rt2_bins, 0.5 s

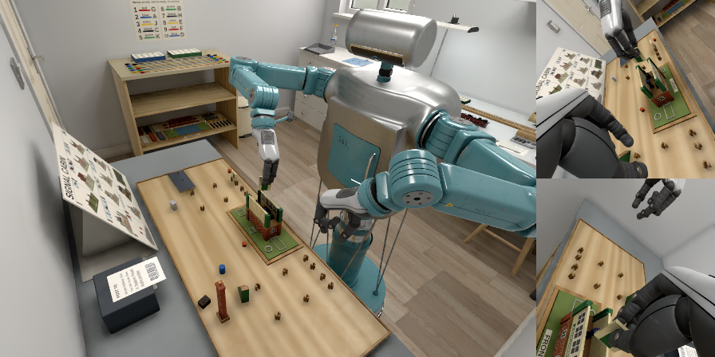R 470 -6 193, 8 0 -100, 40 91 3, 0, tips 15 40 124, 21 54 125, 4 54 125. L 482 264 232, 0 0 -100, -35 94 0, 12, tips 15 -27 125, 15 -66 126, 7 -43 74. Base. Camera 844 542 680, -46 -66 -59, -84 54 4

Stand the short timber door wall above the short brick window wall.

0 132 162 128 128 124 192 255 128 128 128 128 128 128 128 128 128 128 128 128 128 128 128 223 128 128 128 128 128 128 128 128 128 128 128 128
